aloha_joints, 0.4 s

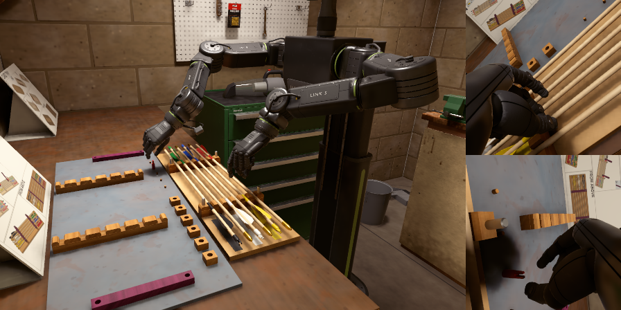R joints 92 11 -117 72 48 -54 47, 663 -44 58, 25 -43 -87, 87 50 0, 11, tips 13 23 104, 13 56 105, 6 37 62, -9 33 55, -18 33 50. L joints 94 67 -111 125 44 -59 74, 484 244 81, 0 0 -100, -100 1 0, 11, tips 13 -36 105, 20 -76 106, 5 -43 106, -9 -34 56, -18 -32 50. Torso joints 780. Base. Camera 867 956 445, -41 -84 -36, -90 43 1
[1.645, 1.166, -1.944, 2.182, 0.776, -1.033, 1.287, 0.14, 0.013, -0.036, 0.105, 0.020, -0.076, 0.106, 0.005, -0.043, 0.106, -0.009, -0.034, 0.056, -0.018, -0.032, 0.050, 1.605, 0.184, -2.047, 1.265, 0.837, -0.936, 0.828, 0.13, 0.013, 0.023, 0.104, 0.013, 0.056, 0.105, 0.006, 0.037, 0.062, -0.009, 0.033, 0.055, -0.018, 0.033, 0.050, 0.780, 0.000, 0.000, 0.000]

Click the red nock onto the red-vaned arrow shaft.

[1.652, 1.168, -1.941, 2.185, 0.786, -1.038, 1.282, 0.08, 0.012, -0.037, 0.104, 0.020, -0.069, 0.105, 0.005, -0.041, 0.105, -0.009, -0.034, 0.056, -0.017, -0.032, 0.050, 1.526, 0.174, -2.028, 1.219, 0.763, -0.922, 0.842, 0.14, 0.013, 0.023, 0.104, 0.013, 0.056, 0.105, 0.005, 0.037, 0.062, -0.009, 0.034, 0.055, -0.017, 0.033, 0.050, 0.777, 0.000, 0.000, 0.000]
